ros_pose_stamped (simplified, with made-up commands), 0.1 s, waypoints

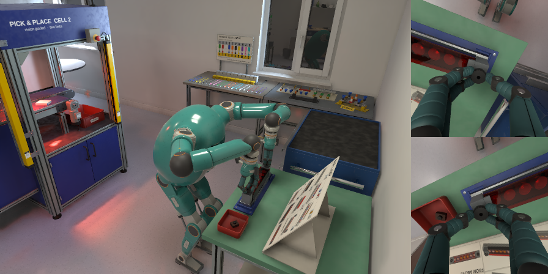R 438 -255 102, 1 1 -100, 31 95 1, 18, tips 0 -17 145, 12 18 146, -12 18 146. L 434 12 102, 0 -1 -100, -30 95 -1, 17, tips 0 18 145, 12 -17 146, -12 -16 146. Base. Camera 773 -1204 874, -45 77 -46, 86 51 1
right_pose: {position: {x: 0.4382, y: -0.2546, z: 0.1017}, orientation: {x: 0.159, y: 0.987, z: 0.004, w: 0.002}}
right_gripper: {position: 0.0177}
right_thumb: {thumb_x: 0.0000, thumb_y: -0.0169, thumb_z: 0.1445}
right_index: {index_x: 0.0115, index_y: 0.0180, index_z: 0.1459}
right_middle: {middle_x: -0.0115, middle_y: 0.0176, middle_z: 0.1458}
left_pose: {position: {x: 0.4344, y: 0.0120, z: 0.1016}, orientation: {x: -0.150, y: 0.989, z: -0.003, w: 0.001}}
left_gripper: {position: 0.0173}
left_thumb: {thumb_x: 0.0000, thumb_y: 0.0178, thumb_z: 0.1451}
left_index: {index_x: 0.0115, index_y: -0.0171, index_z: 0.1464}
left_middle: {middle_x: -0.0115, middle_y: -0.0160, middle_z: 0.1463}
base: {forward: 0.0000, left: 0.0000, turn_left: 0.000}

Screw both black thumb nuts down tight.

right_pose: {position: {x: 0.4392, y: -0.2547, z: 0.1029}, orientation: {x: 0.146, y: 0.989, z: 0.004, w: 0.002}}
right_gripper: {position: 0.0038}
right_thumb: {thumb_x: 0.0000, thumb_y: -0.0119, thumb_z: 0.1425}
right_index: {index_x: 0.0115, index_y: 0.0140, index_z: 0.1449}
right_middle: {middle_x: -0.0115, middle_y: 0.0136, middle_z: 0.1448}
left_pose: {position: {x: 0.4347, y: 0.0128, z: 0.1027}, orientation: {x: -0.163, y: 0.987, z: -0.001, w: 0.004}}
left_gripper: {position: 0.0032}
left_thumb: {thumb_x: 0.0000, thumb_y: 0.0128, thumb_z: 0.1431}
left_index: {index_x: 0.0115, index_y: -0.0131, index_z: 0.1454}
left_middle: {middle_x: -0.0115, middle_y: -0.0120, middle_z: 0.1453}
base: {forward: 0.0000, left: 0.0000, turn_left: 0.001}
